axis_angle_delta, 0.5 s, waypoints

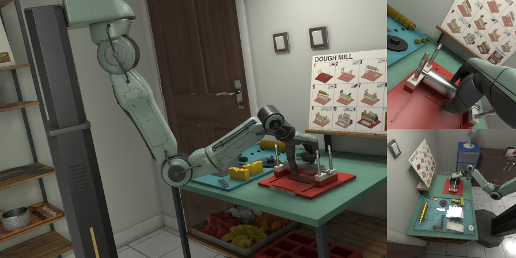R 629 -97 819, 11 5 -99, 97 22 12, 35, tips 19 18 148, 19 93 150, 8 52 89, -13 48 80. Base. Camera -165 -1314 1300, 31 93 -20, 92 -35 -16

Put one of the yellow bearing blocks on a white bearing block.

position: -0.2 0.3 9.9; rotation: 0.34 0.07 -0.94 1.4; thumb: 0.0 -0.1 0.0; index: 0.0 0.1 0.0; middle: 0.0 0.0 -0.1; ring: 0.0 0.0 0.0
